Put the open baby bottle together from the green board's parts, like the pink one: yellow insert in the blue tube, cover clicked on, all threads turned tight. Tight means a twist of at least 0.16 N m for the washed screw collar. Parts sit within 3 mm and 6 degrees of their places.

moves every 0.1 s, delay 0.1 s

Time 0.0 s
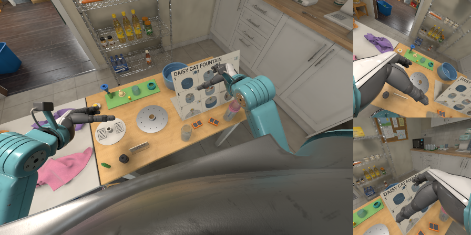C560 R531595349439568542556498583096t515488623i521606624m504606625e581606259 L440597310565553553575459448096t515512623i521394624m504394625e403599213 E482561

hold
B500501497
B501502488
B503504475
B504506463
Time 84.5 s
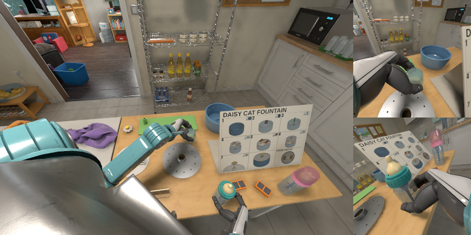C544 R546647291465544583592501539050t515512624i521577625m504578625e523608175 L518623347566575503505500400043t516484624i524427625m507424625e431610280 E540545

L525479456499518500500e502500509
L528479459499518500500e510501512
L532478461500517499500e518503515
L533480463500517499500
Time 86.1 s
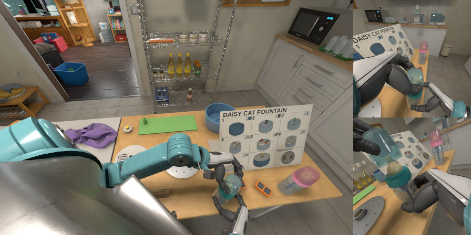C544 R546647291465544583592501539050t515512624i521577625m504578625e523608175 L546614292543575451425500434044t516484624i524427625m507424625e441610292 E540545

hold
Lt501472494i499513498m499513497
hold
hold
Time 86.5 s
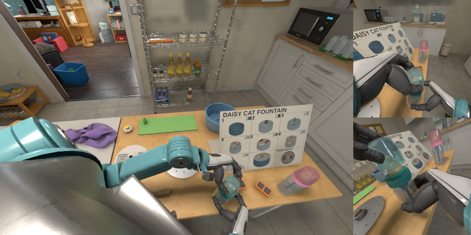C544 R546647291465544583592501539050t515512624i521577625m504578625e523608175 L546616292543575451425500434046t516486624i524427625m507423625e440610292 E540545

L499502500
L499505500
L499508500
L499509500
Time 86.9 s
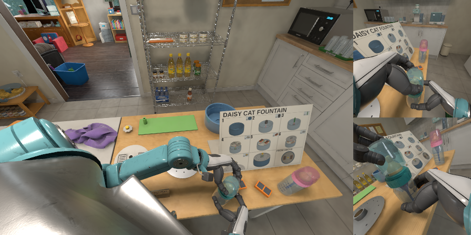C544 R546647291465544583592501539050t515512624i521577625m504578625e523608175 L546617292543575451425500434046t515486624i524426626m506422626e439610291 E540545

L499509500
L500509500
L500509500
Rt504538490 L500511500
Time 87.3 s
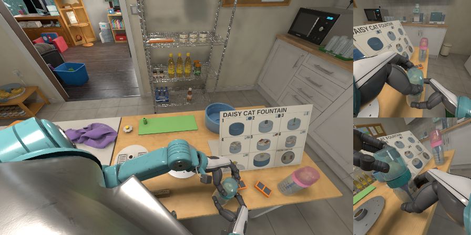C544 R546647291465544583592501539050t515512624i521577625m504578625e523608175 L546620292544575451425501434047t516486624i525426626m506423625e438610291 E540545

L500514500
L500516499
L500516499
hold
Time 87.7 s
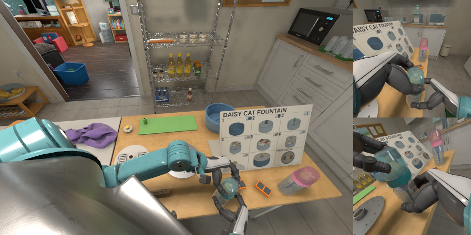C544 R546647291465544583592500539050t515513624i521577625m504578625e523608175 L546621293545574451425502434047t519486624i525426626m507423625e437610291 E540545

L500511499
L499507499
L500502499
L500498499
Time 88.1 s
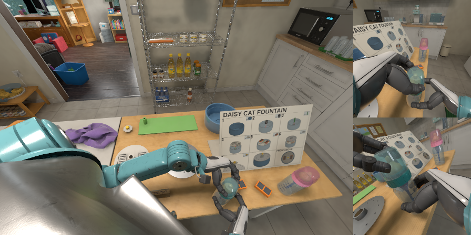C544 R546647291465544583592500539050t515513624i521577625m504578625e523608175 L546621293545575451425502434047t519486624i525426626m507423625e437610291 E540545

L501496499
L501495499t501472494i498514497
hold
L500497500
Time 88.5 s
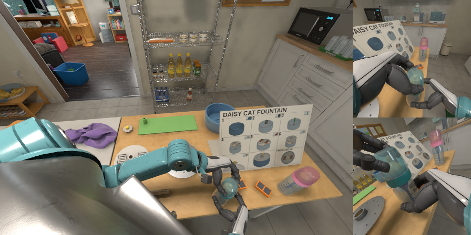C544 R546646291465544583592500539050t516512624i522577625m504578625e522608175 L546620292543575451425500434047t516486624i525426626m506423625e438610290 E540545

hold
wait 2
L500500500t504472494m500515496
Rt501529494i499483497m500490498 L500502500t503478496i498511497m500511497
Rt500510499i499494499m500496499 L499502500t501493499i499504499m500504499
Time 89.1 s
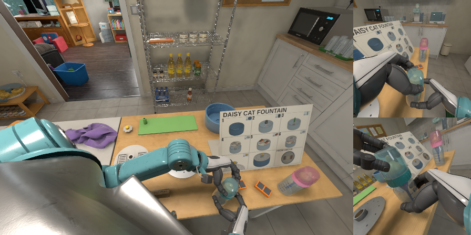C544 R546646291465543583592500538050t517512624i522577625m504578625e522608175 L546620292544575451425500434047t517486624i524426626m506423625e438610291 E540545

Rt500499500i500501500m500501500 L499502500t499500500i500499500m500499500
Rt500499500 Lt499501500i500499500m500499500
Rt500499500i500502500m500502500 Lt499501500i500498500m500498500
Rt500499500i500502500m500503500 Lt500502500i500498500m500498500
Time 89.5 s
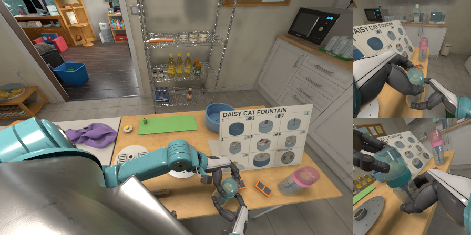C544 R546647291465544583592500539054t516509624i521579626m504579625e523608175 L546620292544575451425500434051t517488624i524424626m506421626e438610290 E540545

Rt500496500i500506500m500506500 L500499501t500504500i500493500m500494500
Rt500491500i500510500m500510500 L498494502t499509500i500487500m500490500
R501500499t499489500i500514500m500514500 L497487504t499512500i500484500m500486500
R503498494t499490500i500513500m500513500 L495481506t499509500
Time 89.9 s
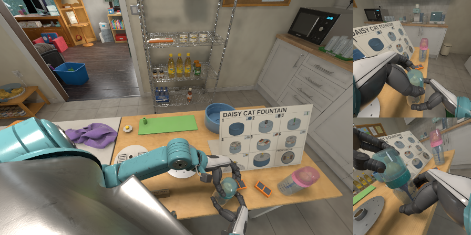C544 R546647291465544583592501539068t516504625i521587626m504587625e523608175 L545619293543575451425500434065t516494625i524415626m506413626e438610291 E540545

R505497488i500508500m500507500 L493478509m500495500
R507495482t500498500 L489480516
R509493479 L486484524
R512490475 L484487530
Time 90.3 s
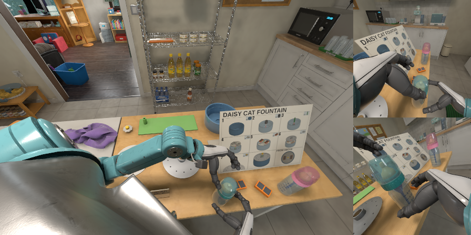C544 R548645285465544583592501539086t515496624i522597626m504597625e525608170 L541610298544575451425500434080t515501624i524406626m506406626e437608296 E540545

R515487473 L483490532
R517483471 L486494526
R516482472 L491497517
R513485478 L496499509
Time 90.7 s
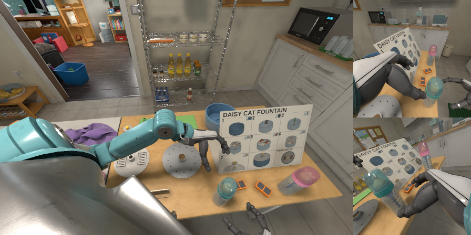C544 R555639273465544583592501539085t515496624i522597626m504597625e530604158 L535606310543575451425500434080t515501624i524406626m506406626e431602304 E540545

R509490485
R505495493
hold
hold
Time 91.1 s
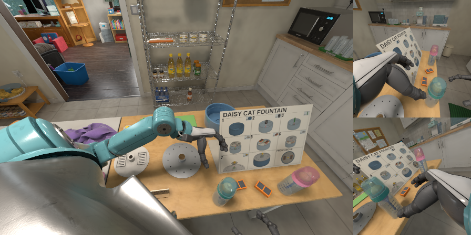C544 R558635268465544583592501539085t515496624i522597626m504597625e535600150 L534606311543575451425500434080t515501624i524406626m506406626e430601305 E540545

R499500500
hold
hold
hold
hold
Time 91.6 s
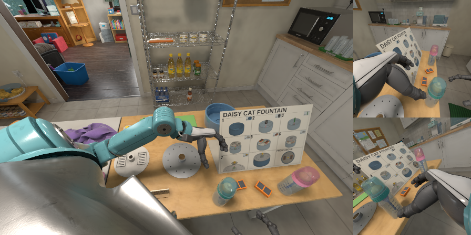C544 R558635268465544583592501539085t515496624i522597626m504597625e534600150 L534606311543575451425500434080t515501624i524406626m506406626e430601305 E540545

hold
hold
hold
hold
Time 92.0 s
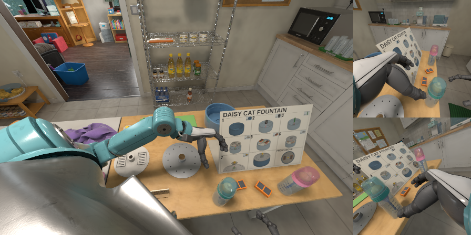C544 R558635268465544583592501539085t515496624i522597626m504597625e534600150 L534606311543575451425500434080t515501624i524406626m506406626e430601305 E540545

hold
hold
hold
hold
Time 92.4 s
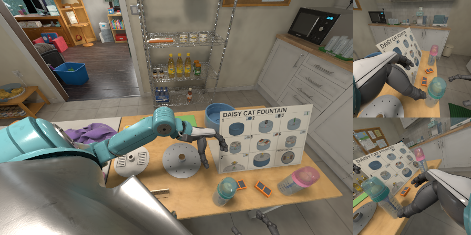C544 R558635268465544583592501539085t515496624i522597626m504597625e534600150 L534606311543575451425500434080t515501624i524406626m506406626e430601305 E540545

done
